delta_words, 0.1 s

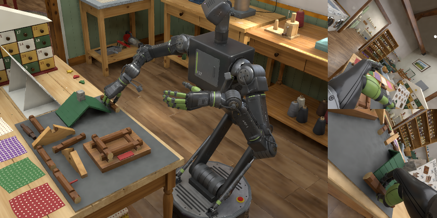R -276 1012 1634, -25 92 30, -77 0 -64, 20, tips 15 29 124, 23 65 125, 6 64 125, -10 40 62, -21 40 56. L 50 686 1218, -77 -3 64, 64 4 77, 96, tips 15 12 123, 21 -106 124, 4 -106 125, -13 -107 122, -28 -104 102. Base. Camera 1049, 0 54 84, 100 0 0

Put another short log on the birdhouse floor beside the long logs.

R right 7 up 14 near 17 close 15t503525490i499487496m500486494r500500497l500500498 L right 0 B500500500
